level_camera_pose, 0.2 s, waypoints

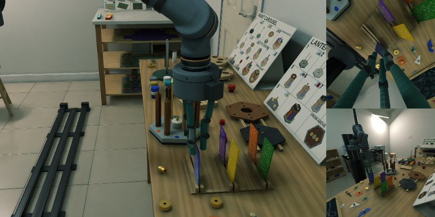R 80 419 669, 4 100 1, 99 -4 9, 22. Base. Camera 1360, 0 43 90, 100 0 0
R520605417504600501599496509022 B500500500

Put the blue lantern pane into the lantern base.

R520606417505600501599495510022
